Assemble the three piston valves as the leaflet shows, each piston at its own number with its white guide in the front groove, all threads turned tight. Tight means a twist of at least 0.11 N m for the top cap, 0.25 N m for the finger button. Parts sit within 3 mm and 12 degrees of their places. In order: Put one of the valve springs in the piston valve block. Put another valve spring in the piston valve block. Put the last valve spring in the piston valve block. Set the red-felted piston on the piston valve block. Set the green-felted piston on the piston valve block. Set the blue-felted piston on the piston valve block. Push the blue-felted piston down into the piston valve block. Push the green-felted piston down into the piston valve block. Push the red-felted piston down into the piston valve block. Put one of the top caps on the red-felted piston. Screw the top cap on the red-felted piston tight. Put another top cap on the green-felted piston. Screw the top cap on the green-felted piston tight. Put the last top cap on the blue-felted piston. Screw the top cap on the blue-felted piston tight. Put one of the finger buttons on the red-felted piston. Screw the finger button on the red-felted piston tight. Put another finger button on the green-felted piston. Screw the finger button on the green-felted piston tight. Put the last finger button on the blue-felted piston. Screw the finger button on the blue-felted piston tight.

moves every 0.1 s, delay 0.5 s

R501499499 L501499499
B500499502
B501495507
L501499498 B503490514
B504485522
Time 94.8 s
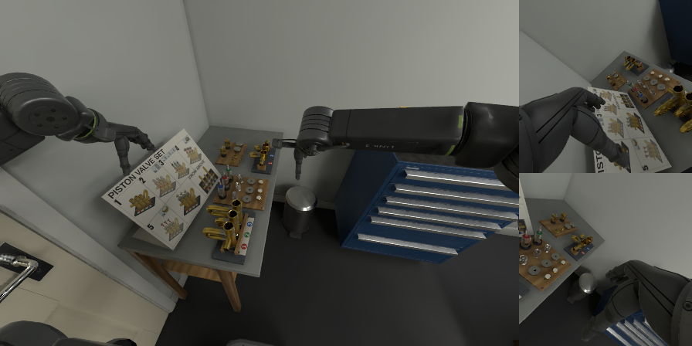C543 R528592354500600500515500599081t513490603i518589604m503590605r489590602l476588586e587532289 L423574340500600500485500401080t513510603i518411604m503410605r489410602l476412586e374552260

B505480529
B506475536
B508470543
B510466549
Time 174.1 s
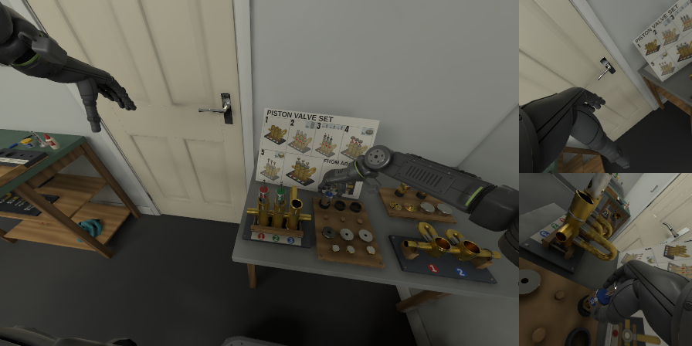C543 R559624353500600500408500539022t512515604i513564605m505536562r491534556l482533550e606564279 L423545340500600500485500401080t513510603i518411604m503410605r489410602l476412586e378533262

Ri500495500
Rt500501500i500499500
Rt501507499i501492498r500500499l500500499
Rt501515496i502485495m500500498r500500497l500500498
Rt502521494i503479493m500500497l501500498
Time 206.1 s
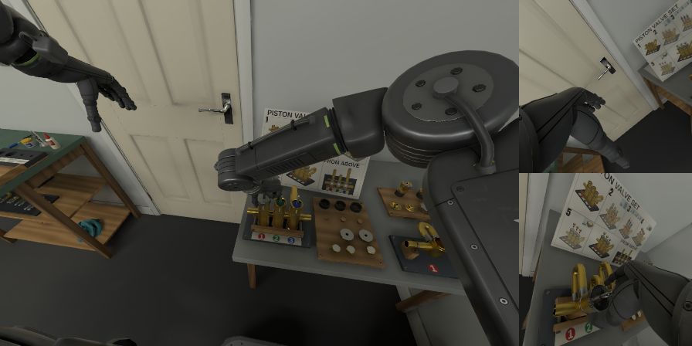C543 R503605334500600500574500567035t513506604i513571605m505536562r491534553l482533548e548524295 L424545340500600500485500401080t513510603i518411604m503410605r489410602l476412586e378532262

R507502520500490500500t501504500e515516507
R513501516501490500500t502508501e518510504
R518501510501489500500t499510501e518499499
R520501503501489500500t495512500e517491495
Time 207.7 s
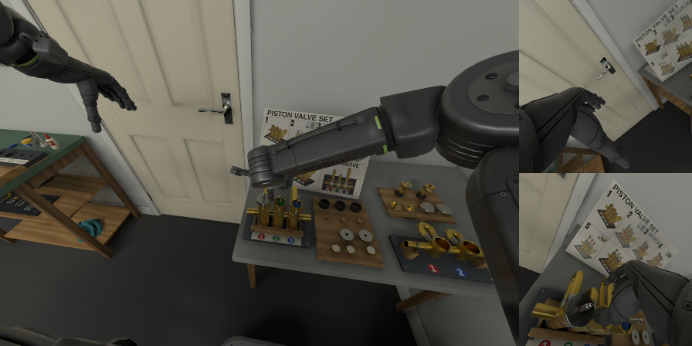C543 R509604338500600500542500591030t508511604i513571605m505536562r492534555l482533550e561523294 L423545340500600500485500401080t513510603i518411604m503410605r489410602l476412586e378532262

R500501519501489501500t505502500e510516506
R508501518501490501500t503506500e518516505
R514501513501490501500t500509500e524515503
R519501507501490500500t496510500e526511500
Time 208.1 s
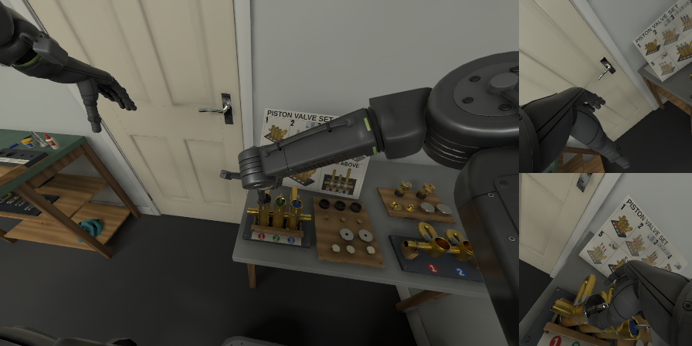C543 R502604340500600499530500595037t511504605i513571605m505536562r492534555l482533550e558525295 L424545340500600500485500401080t513510603i518411604m503410605r489410602l476412586e378532262

R520501498501489500500t493509501e528510498
R518501490501489500500t491504501e527509497
R512501484500489500500t490499500
R505501480500489499500t489495500
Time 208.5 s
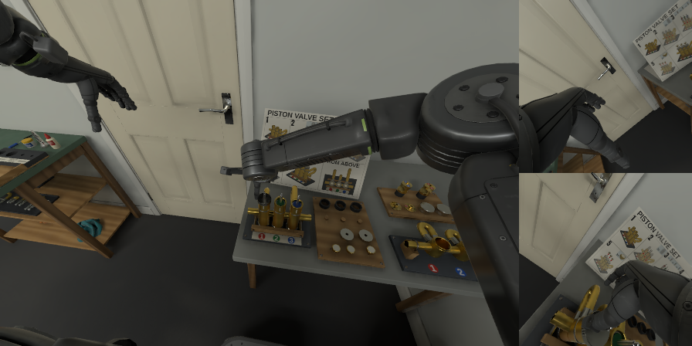C543 R501604346500600499518501598042t521499604i513571605m505536562r492534555l482533550e563529296 L424545340500600500485500401080t513510603i518411604m503410605r489410602l476412586e379532262

R497501479500489499500t491490500
R490501480500489500500t495489500
R484501485500489500500t499490500
R480501491500489500500t501492500
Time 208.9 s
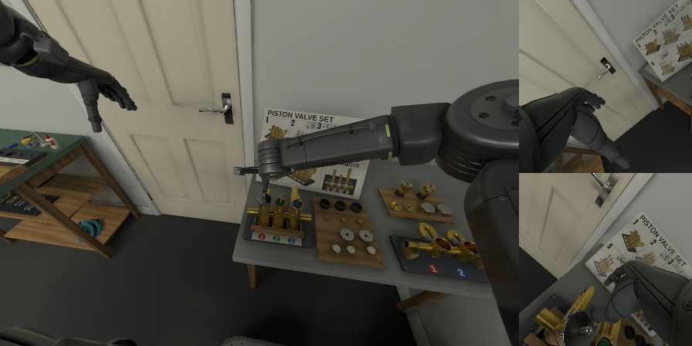C543 R506604345499600500506500600025t519516604i513571605m505536562r492534555l482533550e572531295 L424545339500600500485500401080t513510603i518411604m503410605r489410602l476412586e378532262

R479501498500489500500t503495501
R479500505500490501500t505498501
R483500511500490501500t507500501e489503504
R488500516500490501500t507503501
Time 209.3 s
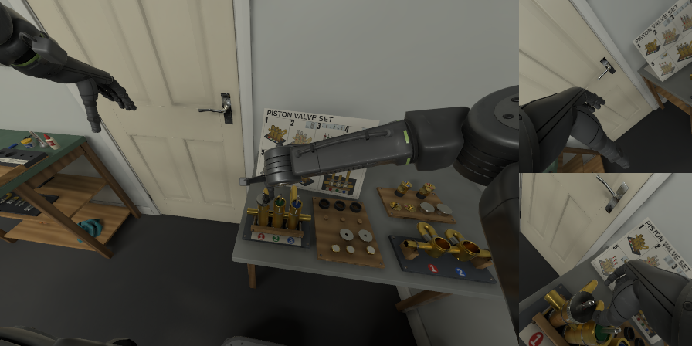C543 R505604339500600500493500600032t507509604i513571605m505536562r492534555l482533550e574531294 L423545340500600500485500401080t513510603i518411604m503410605r489410602l476412586e378533262

R496500518501490500500t507506501
R504500519501490500500t504510501
R512501516501489500500t499513501
R518501510501489501500t494514501
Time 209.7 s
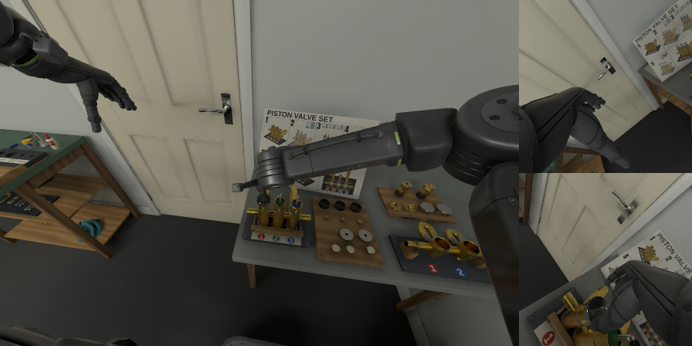C543 R498605339500600500481500598041t507501604i513571605m505536562r492534555l482533550e570532296 L423545340500600500485500401080t513510603i518411604m503410605r489410602l476412586e378532262

R521501503501489501500t491515501
R522500497501489500500t485516501
R520500492501489499500t480514501
R517500486501489499500t474510501
